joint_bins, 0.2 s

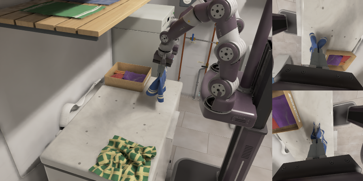R joints -18 -1 18 115 7 40 -78, 370 -68 236, 11 12 -99, -99 -1 -11, 4. L joints -20 3 11 119 6 39 -75, 370 60 237, 12 -12 -99, 99 0 12, 3. Torso joints 737. Base. Camera 149 1104 812, 27 -79 -54, -94 -33 2

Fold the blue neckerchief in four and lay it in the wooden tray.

131 127 128 129 130 128 124 4 125 129 128 127 126 128 132 14 128 128 117 128
